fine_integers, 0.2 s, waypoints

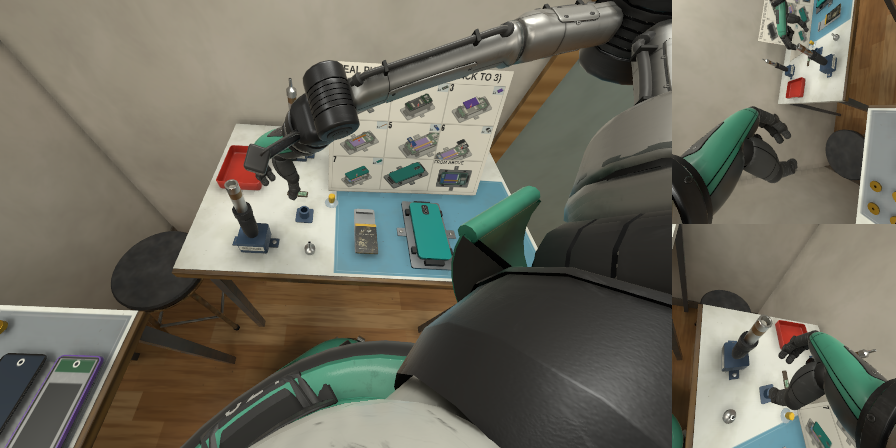R 422 -132 962, 0 -1 -100, 94 35 0, 49, tips 15 15 124, 24 79 125, 6 79 126, -10 41 66, -22 39 60. L 458 311 1115, 41 10 -91, -24 97 -1, 32, tips 15 -23 124, 24 -70 125, 6 -71 125, -10 -40 66, -21 -39 59. Base. Head -32 51. Camera 107 -40 1306, 45 -33 -83, -53 -85 5
42218,-13159,96217,17849,25824,-85,4854,1501,1530,12448,2378,7882,12519,584,7887,12560,-993,4057,6553,-2168,3893,5957,45785,31087,111466,-3272,26884,638,3241,1487,-2287,12437,2377,-6999,12503,639,-7056,12485,-971,-4021,6598,-2103,-3940,5928,0,0,0,-5573,8909

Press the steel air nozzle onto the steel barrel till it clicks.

41170,-14082,94342,15410,27384,-111,4830,1576,1493,12456,2381,7877,12521,576,7890,12554,-995,4062,6544,-2123,3902,5904,45800,31069,111514,-3272,26877,642,3287,1502,-2271,12437,2376,-7072,12502,639,-7062,12481,-978,-4078,6534,-2077,-3944,5938,5,5,0,-5570,8905
